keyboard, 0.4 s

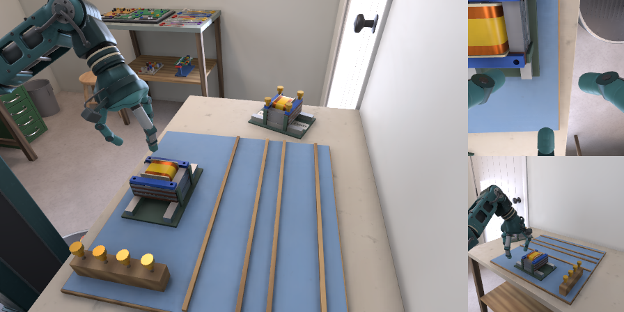R -219 340 489, 3 99 10, -72 -5 69, 76, tips 0 -52 153, 38 22 153, -36 21 153. Base. Camera 455, -2 64 77, 100 3 0

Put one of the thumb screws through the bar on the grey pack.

> x34 thumb 0 15 0 index -12 -7 0 middle 10 -5 0 B -23 0 0.0
